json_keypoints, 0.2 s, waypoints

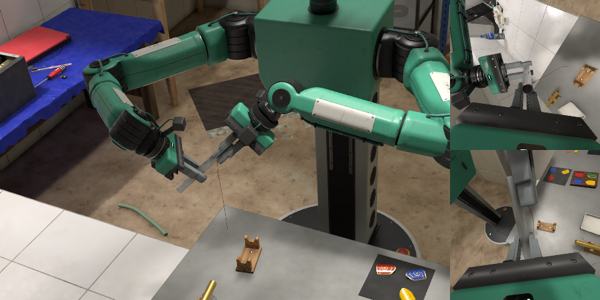R 564 -123 227, -40 52 -76, 83 55 -7, 17. L 556 -67 287, 40 -65 -64, -8 67 -73, 8. Camera 1620 599 1210, -69 -42 -59, -45 89 -11
{"right": {"points": [611.5, -185.2, 317.6, 548.0, -133.4, 228.0, 579.0, -113.1, 225.5]}, "left": {"points": [507.6, 11.3, 364.1, 554.4, -57.6, 276.7, 556.7, -76.3, 297.0]}}

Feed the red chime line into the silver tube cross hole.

{"right": {"points": [611.6, -185.3, 317.6, 555.2, -128.8, 227.5, 571.9, -117.8, 226.1]}, "left": {"points": [507.5, 11.0, 364.3, 553.7, -53.1, 271.6, 557.1, -81.4, 302.3]}}
